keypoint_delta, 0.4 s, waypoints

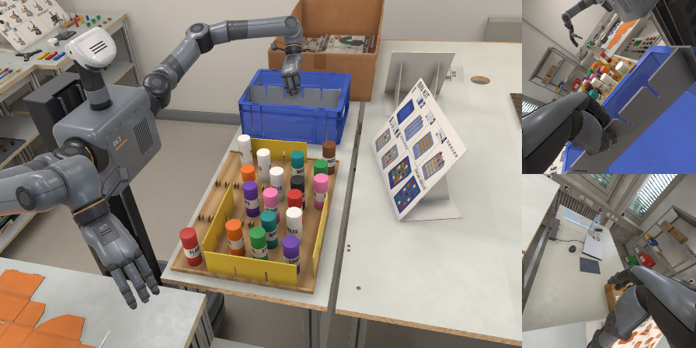R -303 667 531, 0 100 1, 63 1 -77, 96, tips 17 -13 122, 29 106 123, 6 107 125, -18 107 121. L 57 815 1486, 18 98 -13, 31 7 95, 0, tips 17 -38 123, 24 -53 124, 6 -53 124, -13 -42 57. Camera 1895, -5 63 77, 100 8 0

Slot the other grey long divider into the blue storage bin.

R499500500t500500500 L500569501501499504496499496t503476490i499514494m500511494r500501500
